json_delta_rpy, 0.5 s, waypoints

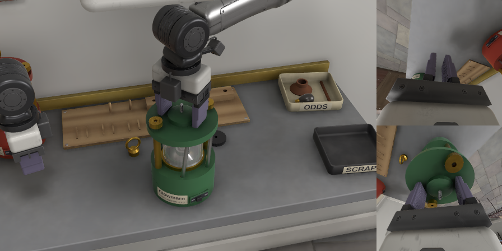R 162 0 192, 0 0 -100, -67 -74 0, 65. L 151 290 130, 1 0 -100, 98 21 1, 16. Base. Camera -558 140 786, 74 -16 -65, -21 -98 0

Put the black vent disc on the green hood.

{"right": {"position": {"x": 1.6, "y": -2.7, "z": 26.7}, "rotation": {"roll": 0.0, "pitch": 0.1, "yaw": 0.0}, "grip": 0.70}, "left": {"position": {"x": 0.0, "y": -0.1, "z": 0.4}}}
